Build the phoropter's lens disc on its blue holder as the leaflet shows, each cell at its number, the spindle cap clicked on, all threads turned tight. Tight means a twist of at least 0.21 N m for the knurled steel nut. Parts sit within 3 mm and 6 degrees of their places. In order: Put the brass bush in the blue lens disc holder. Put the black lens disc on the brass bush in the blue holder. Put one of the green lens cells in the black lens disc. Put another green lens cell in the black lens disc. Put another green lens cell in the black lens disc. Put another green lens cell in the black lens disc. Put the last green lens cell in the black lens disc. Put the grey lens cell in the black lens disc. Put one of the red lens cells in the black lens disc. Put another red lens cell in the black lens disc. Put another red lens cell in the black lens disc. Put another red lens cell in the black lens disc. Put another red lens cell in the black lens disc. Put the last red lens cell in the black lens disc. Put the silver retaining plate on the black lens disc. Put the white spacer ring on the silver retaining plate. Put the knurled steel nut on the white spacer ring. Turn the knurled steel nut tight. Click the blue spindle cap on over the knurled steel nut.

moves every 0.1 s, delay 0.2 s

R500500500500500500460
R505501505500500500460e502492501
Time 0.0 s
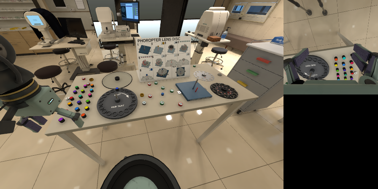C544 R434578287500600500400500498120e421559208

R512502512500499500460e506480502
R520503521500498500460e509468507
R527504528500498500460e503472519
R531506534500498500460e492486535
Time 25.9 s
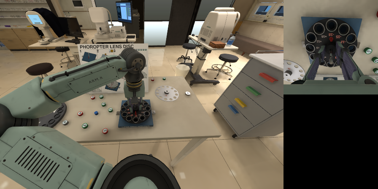C544 R493600324500600500400500494030e420554274

hold
R500501500500500500510
hold
hold
hold
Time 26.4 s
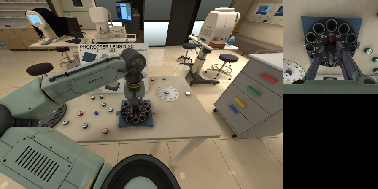C544 R493600324500600500400500494031e420555274

hold
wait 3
R500488500
R500475500
R500463500
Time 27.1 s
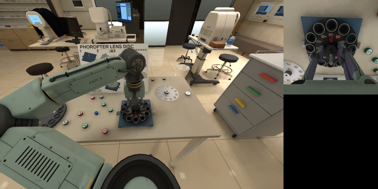C544 R494600324500600500400500494040e420555274

R497458499
R482466494e498491484
R464478488e490500468
R452493484e486503451
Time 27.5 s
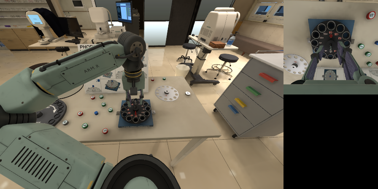C544 R493586324500600500400500494040e422550274

R449504483e487507447
R449510483e491506445
R449513484e496503444
R449515483e499504448
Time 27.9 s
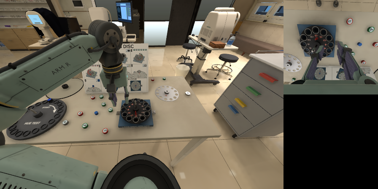C544 R475582318500600500400500494040e417551256

R449516483e502505451
R451518484e504506456
R452521484e506505459
R459520486e507502467
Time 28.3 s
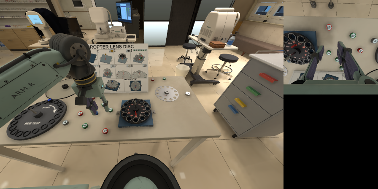C544 R453588311501600500400501494040e416553233

R467519489e505505476
R480516494e501508487
R489514497
R496510499
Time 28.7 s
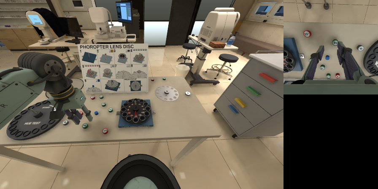C544 R435596305501600500400501494040e418556219

R499507500
R500504500
hold
hold
